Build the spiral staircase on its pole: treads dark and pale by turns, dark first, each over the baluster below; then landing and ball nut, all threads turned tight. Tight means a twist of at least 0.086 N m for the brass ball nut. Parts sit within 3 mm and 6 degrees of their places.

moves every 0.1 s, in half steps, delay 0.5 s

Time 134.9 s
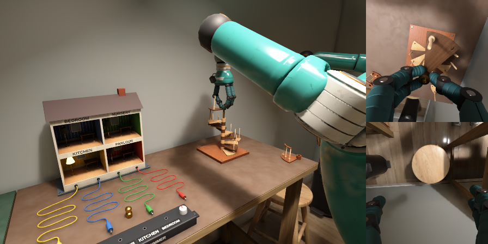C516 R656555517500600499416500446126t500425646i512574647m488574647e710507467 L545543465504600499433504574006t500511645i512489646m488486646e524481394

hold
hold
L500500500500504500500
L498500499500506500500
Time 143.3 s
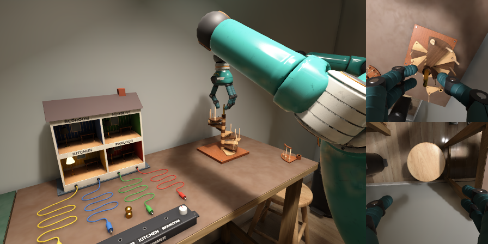C516 R643555516500600499417500445106t500438646i512561647m488561647e702510472 L543540463505600499424505564030t500524645i512477646m488477646e522479391

R388536489501492502500t500508500i500488500m500488500 L432516400501500502500
R386536489499494502500t500509500i500488500m500488500 L437544406e461526400
R386536489500494500500t500509500i500488500m500488500 L444570416499500502500
R386538489502494501500t500509500i500489500m500489500 L452588431499500504500
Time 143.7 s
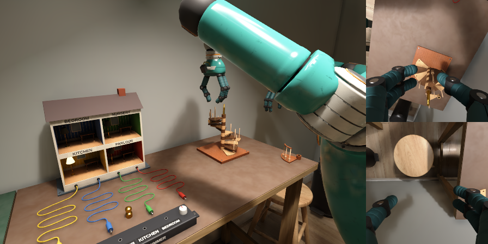C516 R618560513501600499419500441085t500445646i512547647m488547647e683514480 L529531443504600500424503564030t500524645i512477646m488477646e510472371

R390536490501494502500t500511500i500494500m500494500 L459594442
R397534490t500512500i500496500m500496500 L467588450
R415528491502496501500t500512500 L477564466
R435522493t500505499i500495499m500495499 L489530482
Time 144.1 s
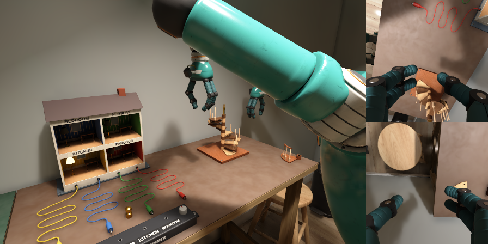C516 R594568511500600499422499437062t500455646i512534647m488534647e662520482 L515535421502600501423501564030t500524645i512477646m488477646e499476347

R461514497t500503500i500499500m500499500
R484506499t500503500
Rt500503500 L501500502
Ri500501500m500501500
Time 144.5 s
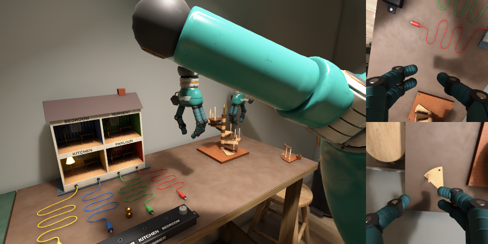C516 R570576508500600499425499434041t500467646i512524647m488524647e637523477 L505555408500600501423500564030t500524645i512477646m488477646e494486334

L500500500
R499512502
R499534502
R499550502
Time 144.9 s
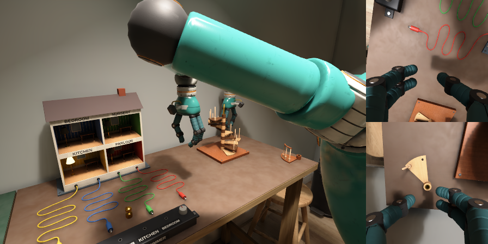C516 R560579507500600500426500433032t500474646i512522647m488522647e626524471 L504559406500600501423500564030t500524645i512477646m488477646e493487332

R500552500
R500544500
R502534501
R502524501
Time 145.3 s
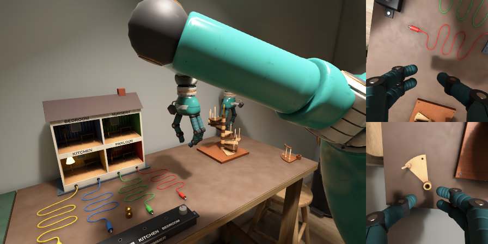C516 R560580507500600500426500433030t500475646i512523647m488523647e626524471 L504559406500600501423500564030t500524645i512477646m488477646e493487333

R500516500
R498510499
Re498494499
R500500500
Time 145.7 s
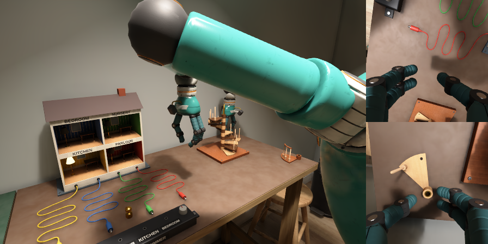C516 R560590507500600500426500433030t500475646i512523647m488523647e625530470 L504559406500600501423500564030t500524645i512477646m488477646e493487333

hold
hold
Rt500505500i500495500m500495500
hold
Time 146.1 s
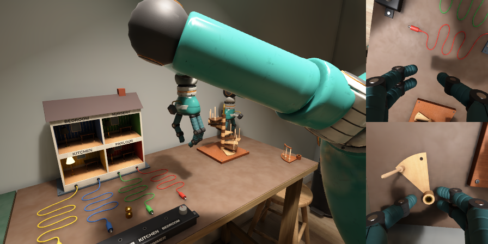C516 R560594507500600500426500433030t500475646i512523647m488523647e625532470 L504559406500600501423500564030t500524645i512477646m488477646e493487333

Rt500505500i500495500m500495500
Rt500505500i500495500m500495500
Rt500505500i500495500m500495500
Rt500505500i500495500m500495500
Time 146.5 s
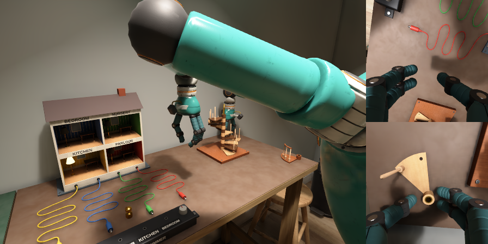C516 R560594507500600500426500433030t500476646i512523647m488523647e625531470 L504559406500600501423500564030t500524645i512477646m488477646e493487333

Rt500505500i500495500m500495500
Rt500505500i500495500m500495500
Rt500501500i500499500m500499500
Rt500504498i500497498m500497498
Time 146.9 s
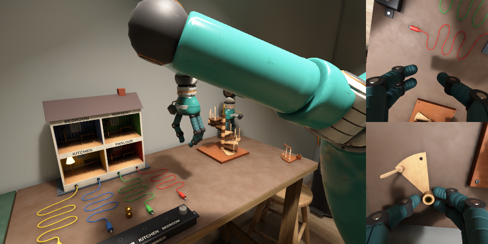C516 R560594507500600500426500433018t500482646i512517647m488517647e625531470 L504559406500600501423500564030t500524645i512477646m488477646e493487333

Rt500507496i500495497m500495497
Rt500509496i500493497m500493497
Ri500494498
hold
hold
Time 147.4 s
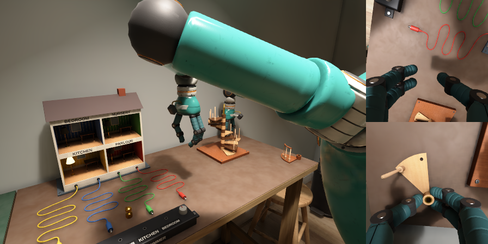C516 R560594507500600500426500433010t500486646i512513647m488513647e625531470 L504559406500600501423500564030t500524645i512477646m488477646e493487333

R501474498
R500444494
R499418470
R500406446501502498500
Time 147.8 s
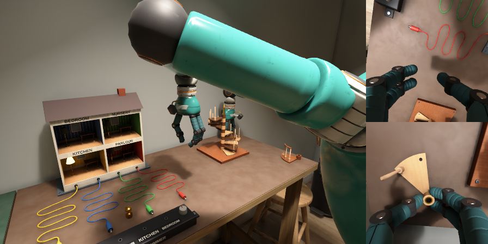C516 R560594507500600500426500433008t500487645i512512646m488512646e625531470 L504559406500600501423500564030t500524645i512477646m488477646e493487333

R500404437500520500500
R500410437498542499500e522458509
R500414437498564499500e513458504
R500414437498580499500e508460500
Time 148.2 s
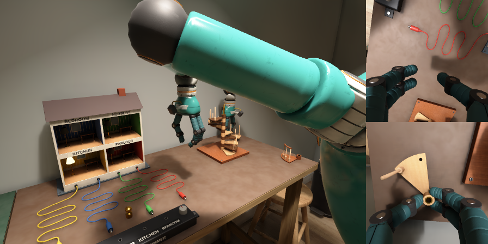C516 R560588507500600500426500433008t500487645i512512646m488512646e626528471 L504559406500600501423500564030t500524645i512477646m488477646e493487333

R499418441498588501500e502462499
R500424444498590501500e501448496
R500426446499590502500e504438493 L500500500502500501500
R496424444500590500500e498430485
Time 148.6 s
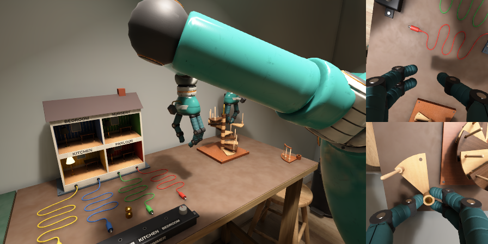C516 R560569494500600501416500445008t500487645i512512646m488512646e632520474 L504559406500600501423500564030t500524645i512477646m488477646e493487333

R486430442498590499500e484440478
R470436441499586502500e472444468
R452468452500568500500e455458461
R439496467500548500500e444476458
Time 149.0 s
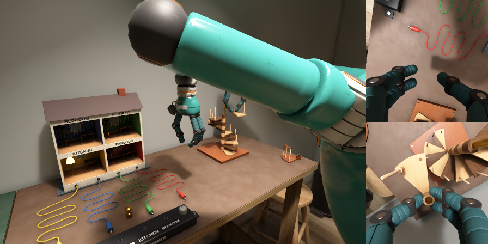C516 R560551481499600500400499504008t500487645i512512646m488512646e633510474 L504559406500600501423500564030t500524645i512477646m488477646e493488333

R445512481498526499500 Le501498502
R460508488499510502500
R479504494
hold
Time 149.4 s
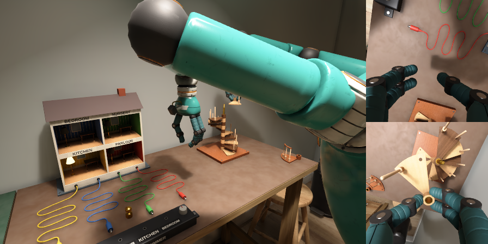C516 R557536469499600502424498565008t500487645i512512646m488512646e630496470 L504559406500600502423499564030t500524645i512477646m488477646e493488332

hold
hold
R499508502t500512495i500491496m500490496
R499514502t500515493i500489495m500488495
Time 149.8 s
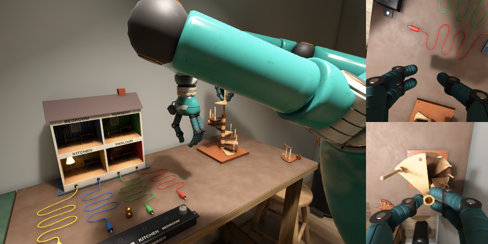C516 R546535464499600502441498581008t500487645i512512646m488512646e620493462 L504559406500600502423499564030t500524645i512477646m488477646e493487332

R499512502500502500500
R500508500i500489496m500488495
R500504500500504500500
R500502500500508500500
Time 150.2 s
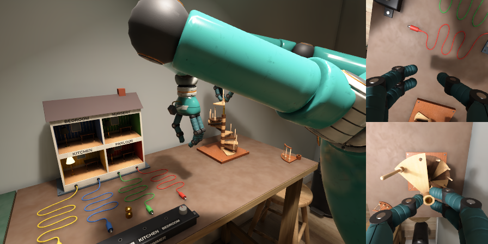C516 R545536463499600502441498581008t500487645i512512646m488512646e619494462 L504559406500600502423499564030t500524645i512477646m488477646e493487332

R500502500500508500500
R500504500500508500500
R500504500500510500500
R500502500500510500500
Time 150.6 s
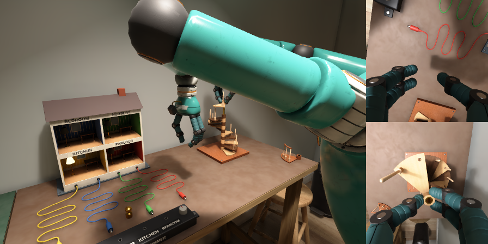C516 R545539464499600502442498581007t500488645i512511646m488512646e619495462 L504559406500600502423499564030t500524645i512477646m488477646e493487332

R500502500500508500500
R500502500500508500500
R500504500
R500504500500500500500
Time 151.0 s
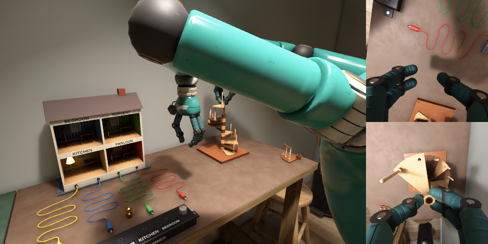C516 R545539464499600502447498585007t500488645i512511646m488512646e619495462 L504559406500600502423499564030t500524645i512477646m488477646e493487332

hold
hold
R502508501500494500500
R502516499500490500500
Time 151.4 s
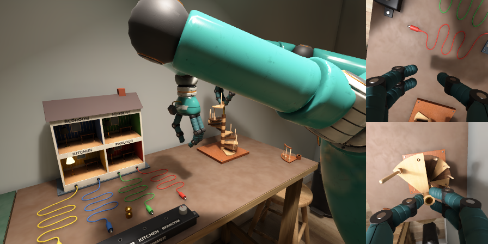C516 R545540464499600502453498588007t500488645i512511646m488512646e619496462 L504559406500600502423499564030t500524645i512477646m488477646e493487332

R502524499500490500500
R500530500500492500500
R500532500500492500500
R500530500500490500500
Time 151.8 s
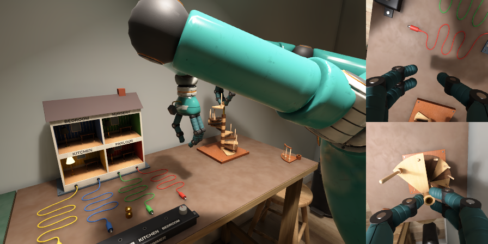C516 R545540464499600502452498588007t500488645i512511646m488512646e619496463 L504559406500600502423499564030t500524645i512477646m488477646e493487332

R502522501
R500512500
R500506500
hold
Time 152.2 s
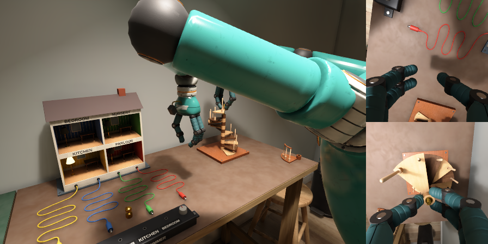C516 R545546464499600502446498584007t500488645i512511646m488512646e620499464 L504559406500600502423499564030t500524645i512477646m488477646e493487332

hold
R500500500t500507497i500494498m500494498
R500498500t500501500i500499500m500500501
Rt500499500i500501500m500502500
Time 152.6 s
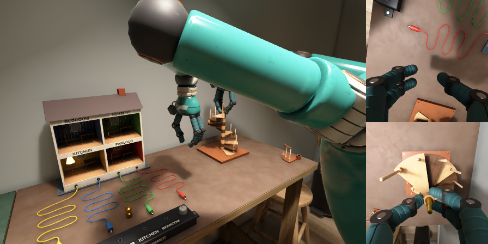C516 R545550464499600502443498582007t500488645i512511646m488512646e620501465 L504559406500600502423499564030t500524645i512477646m488477646e493487332

Rt500498500i500503500m500503500
Rt500497499i500504499m500503499
Rt500492500i500509500m500508500
Rt500491500i500511500m500508500
Ri500507500
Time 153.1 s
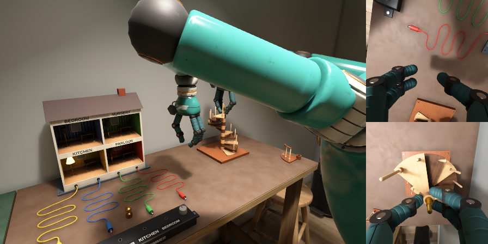C516 R545550464499600502443498582009t500487645i512512647m488513647e620501465 L504559406500600502423499564030t500524645i512477646m488477646e493487332

Ri500503500
R500492500 L508500502t500506500i500494500m500494500
R500470500 L528500511500502500500
R505446506 L553498518500506500500
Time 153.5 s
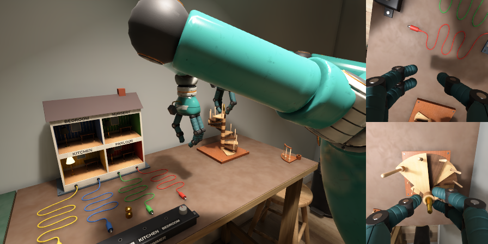C516 R545550464499600502443498582020t500481645i512518646m488518646e620501465 L504559406500600502423499564030t500524645i512477646m488477646e493487332

R519428520 L584498527500508500500
R538432541 L604498536500512500500e516470570
R560472564 L614500539498516499500i500499500e525466583
R582514573e578506545 L616498539500518500500e532468587
